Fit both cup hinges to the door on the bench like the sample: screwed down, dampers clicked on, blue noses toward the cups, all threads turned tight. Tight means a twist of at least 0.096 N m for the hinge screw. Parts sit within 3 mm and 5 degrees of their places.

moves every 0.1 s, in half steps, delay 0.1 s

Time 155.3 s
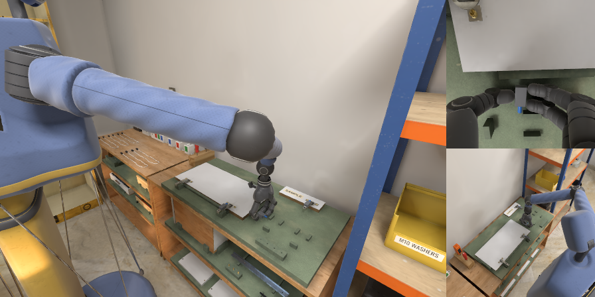C523 R544681462500600500576500565020t500479659i515521660m485521660e511544372

Rt500503500i500495500m500496500
Rt500502498i500498499m500497499
Rt500512493i500491495m500490495
Rt500520486i500484490m500484490
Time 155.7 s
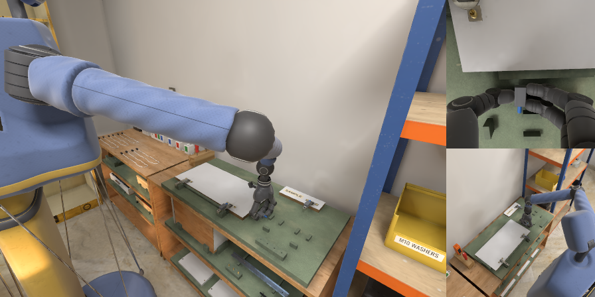C523 R544681462500600500576500565016t500480658i515518660m485518660e511544372

Rt500522485i500482489m500482489
Rt500522486i500480490m500481490
hold
hold
R498470499
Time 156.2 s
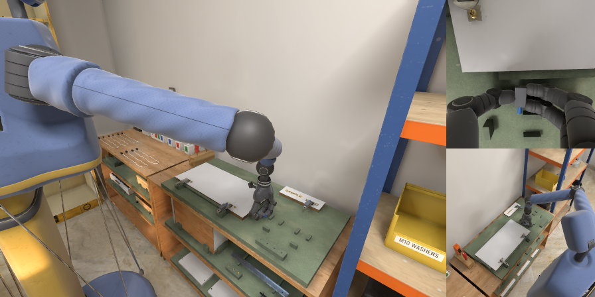C523 R544681462500600500576500565013t500481657i515517659m485517659e511544372

R497446501
R491432507502496496500
R476432509503490493500
R456432522506480481500e496468463
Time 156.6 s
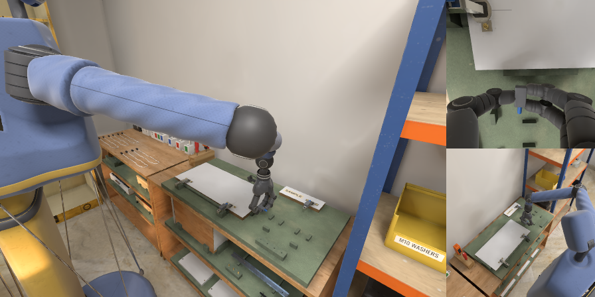C523 R543671463502600501574498567013t500481657i515517659m485517659e511541369

R433434534509468469500e493472460
R417442543510460461500e491486461
R408452548512458457500e490498467
R402464552512456453500e492510477
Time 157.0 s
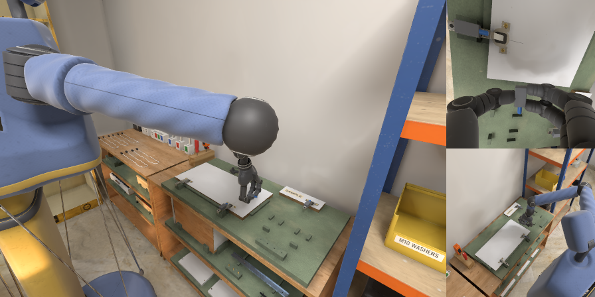C523 R529658470525596510553478582013t500481657i515517659m485517659e510535361

R401472553510454452500e493524486
R401480553509456454500e492532492
R402486552505458459500
R402492552499458467500
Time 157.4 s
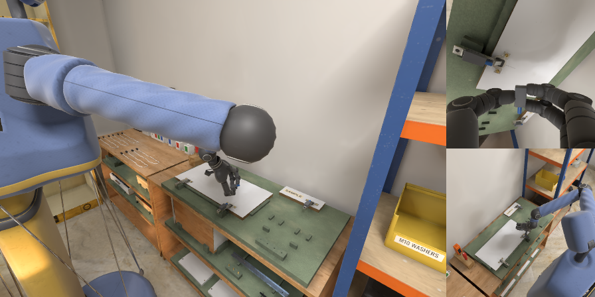C523 R510652482549582528515460591013t500481657i515517659m485517659e509538360

R402494552493456475500e500528520
R400498555488456486500e511516541
R403498559483456493500e518508569
R402500560479456498500e524502597
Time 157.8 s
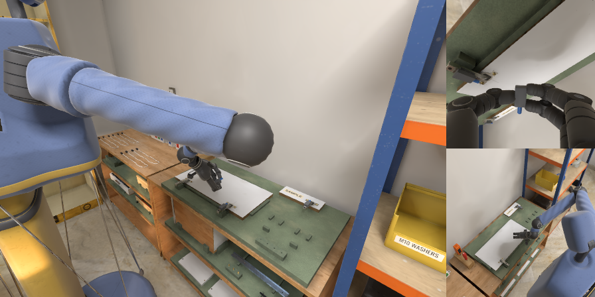C523 R490651493550577539480466592013t500481657i515517659m485517659e510545368

R405502559474456504500e523494619
R408506557467456512500e520492632
R415508555459458519500e514486641
R415512555454460526500e504478654
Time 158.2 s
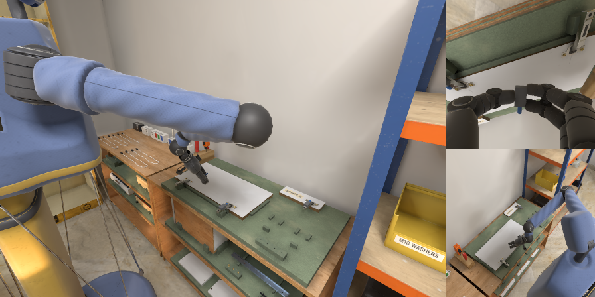C523 R470653505534586537451483585013t500481657i515517659m485517659e514545393

R412514558451462527500
R409516559454468526500
R408516558459474524500
R412518554470484520500e471488638
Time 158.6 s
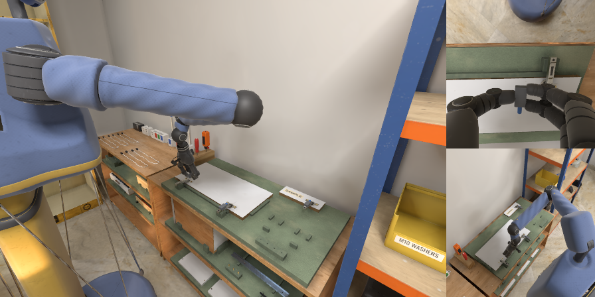C523 R452657517510599514432497573013t500481657i515517659m485517659e514542426

R420518549480494516500e469464628
R442520534488500508500e476470592
R465524520494500504500e482502547
R484532506e490522513
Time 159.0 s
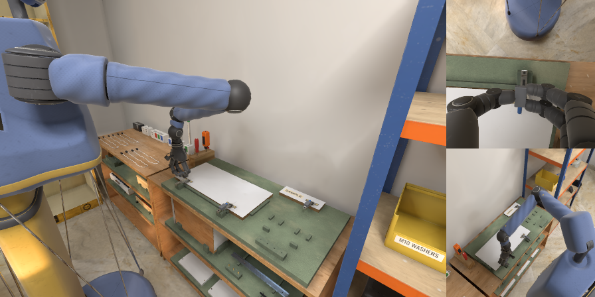C523 R437662525502600501428501570013t500481657i515517659m485517659e507537453

R496532500499500502500
R498522499
R497508501
Ri500480488
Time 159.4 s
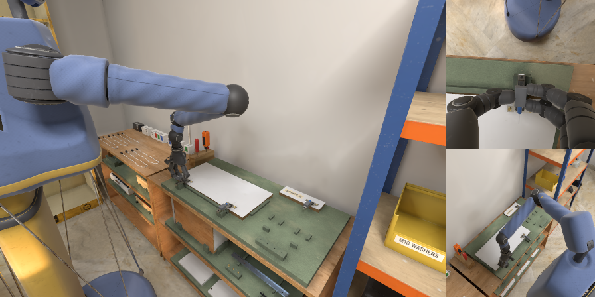C523 R436668525500600500428500569013t500481657i515517659m485517659e506541456

R497498503
hold
hold
hold
hold
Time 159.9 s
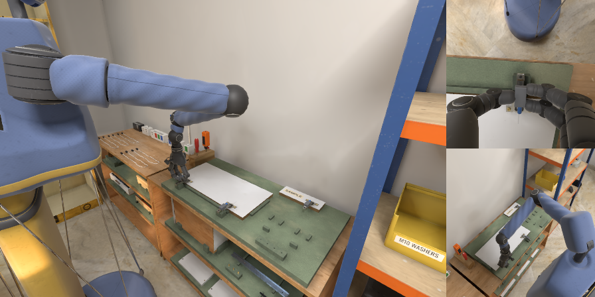C523 R436668526500600500428500569013t500481657i515517659m485517659e506542456

hold
R498502499
R499506497501498498500
R499508497
R498508499
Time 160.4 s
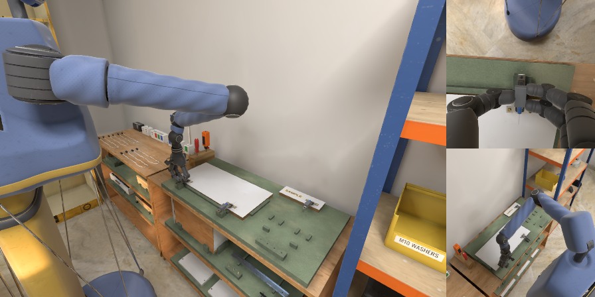C523 R436669526501600500428500569013t500481657i515517659m485517659e506542455

R497510501
R497510501
R498510499
R498508499
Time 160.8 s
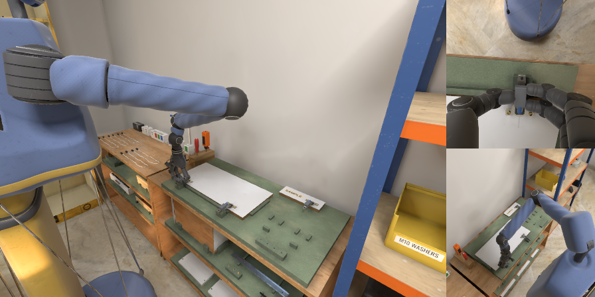C523 R437672526501600500427500569013t500481657i515517659m485517659e505544455

R498508499
R498508499
hold
hold
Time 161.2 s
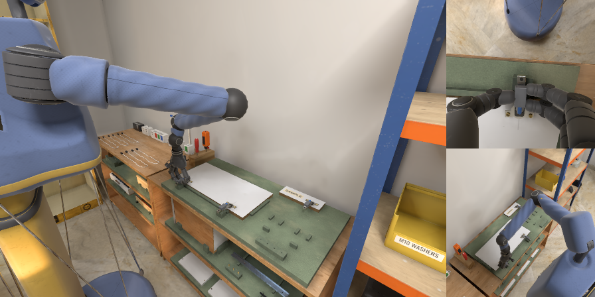C523 R436673526501600501427500569013t500481657i515517659m485517659e505545455

R498514499
R498520499
R498524499i500481490
R500526500
R501526498
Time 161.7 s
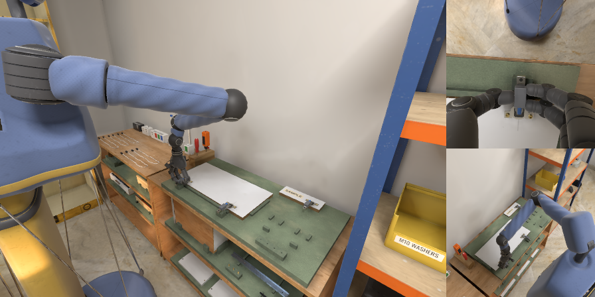C523 R436673526501600501427500569014t500481656i515517658m485517658e505546455

R501524498
R501514498
R501504498
R499496497
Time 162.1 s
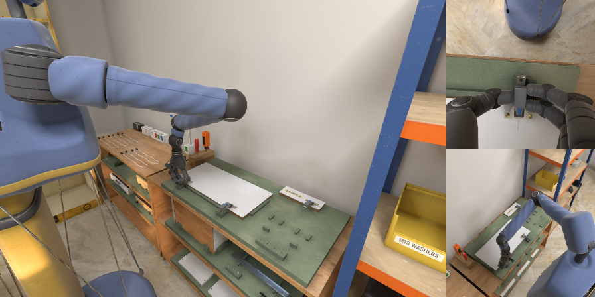C523 R436673526501600501427500569014t500481656i515517658m485517658e505546455

R498490499
R498488499
hold
hold
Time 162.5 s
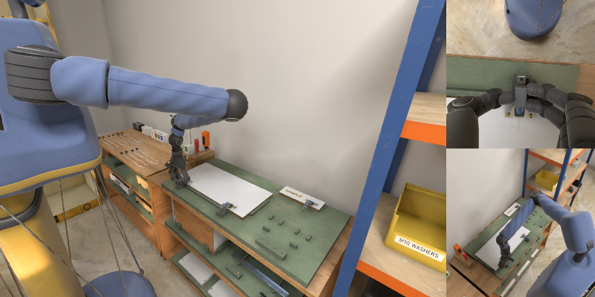C523 R436673526501600501427500569013t500482657i515517659m485518659e505545455

hold
R497496501e503494499
R498500499t500517489i500484492m500485492e503494499
Rt500506497i500494498m500494498
Rt500499500i500501500m500501500
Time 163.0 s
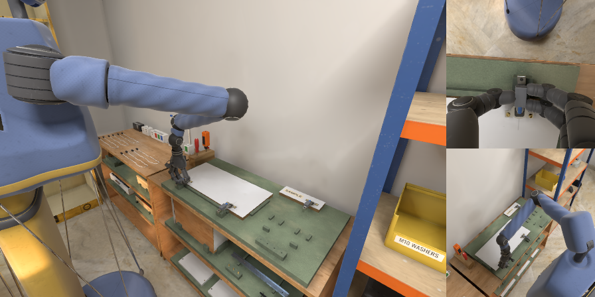C523 R436673526501600501427500569013t500482657i515517659m485518659e505545455

Rt500498500i500502500m500502500
Rt500497500i500503500m500503500
Rt500496500i500504500m500503500
R497500501t500493500i500507500m500507500
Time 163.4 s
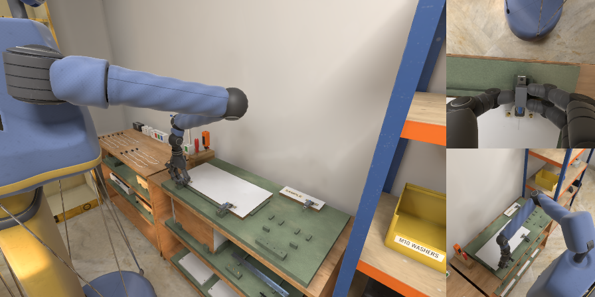C523 R437673525501600501427500569019t500479658i515520660m485521660e505544455

Rt500495500
Ri500503500m500503500
Rt500499501
hold
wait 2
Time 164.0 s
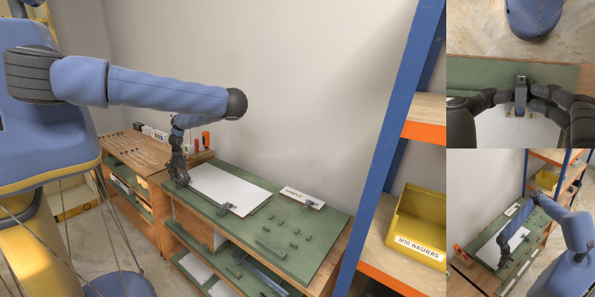C523 R437673526501600500427500569031t500473659i515526660m485526660e505545456

R497478501t500493500i500507501m500507501
R497456501t500496500i500504501m500504501
R498440499506500496500t500491503i500511506m500512506
R497440497514500493500t500490511i500512515m500512515
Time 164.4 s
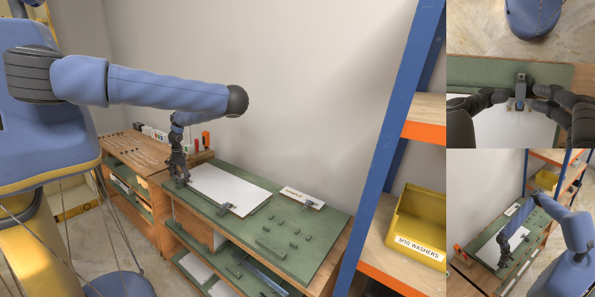C523 R437667526501600501427500569040t500468659i515530661m485530661e506542455

R494438498524500489500t500479517i500521516m500521516
R495442496533500484500t500472514i500525511m500525511
R495442496539500480500t500471507i500527504m500527504e519480456
R493442495541500481500e517488455
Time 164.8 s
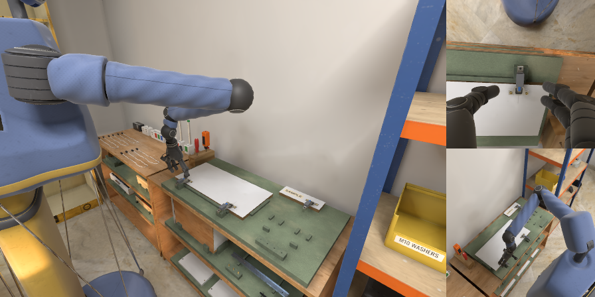C523 R437655525511597521427494568091t500442677i515556678m485556678e509536449

R493442497540498482500
R493450495536498481500
R497460497530500485500
R494472498522500490500
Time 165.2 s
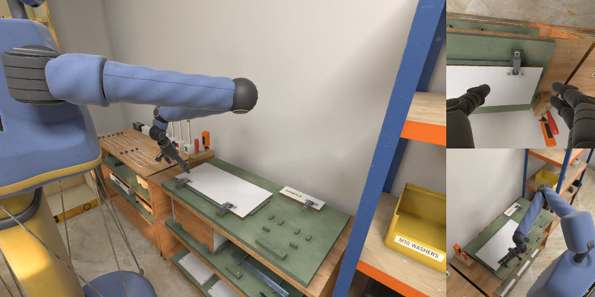C523 R436643525523586546425485565120t500428677i515570678m485570678e512534442

R496484498511500494500
hold
R495498502501500498500
R495498502
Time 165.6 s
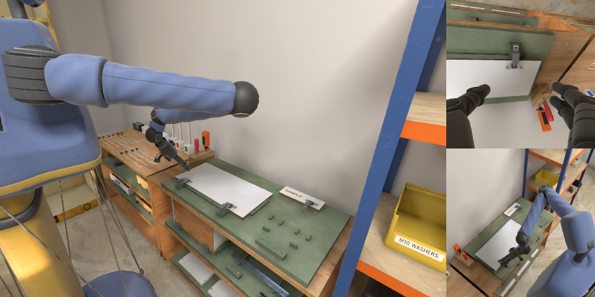C523 R436641525526581552425483564120t500428677i515570678m485570678e512537439

hold
hold
hold
R496498500
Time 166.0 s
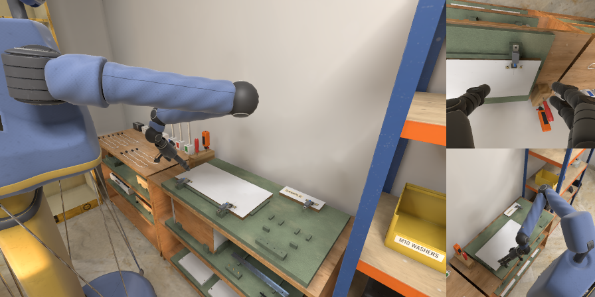C523 R436641525526581552425483564120t500428677i515570678m485570678e512537439

hold
hold
hold
R496498500
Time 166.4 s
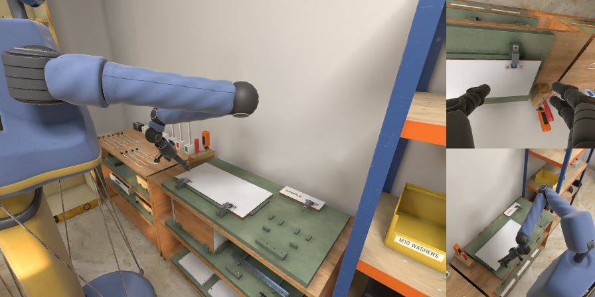C523 R436641525526581552425483564120t500428677i515570678m485570678e512537439

done
